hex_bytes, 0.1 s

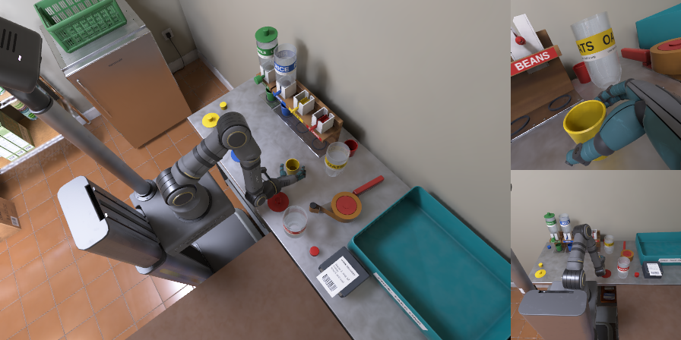R 29 1039 525, 20 43 88, 97 0 -23, 72, tips 12 -3 105, 17 82 105, 3 81 105. Base. Camera 1082, -11 89 45, 99 12 0

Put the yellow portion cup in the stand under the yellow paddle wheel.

80080080080080080032880081A8008007E68008007E6800800800800
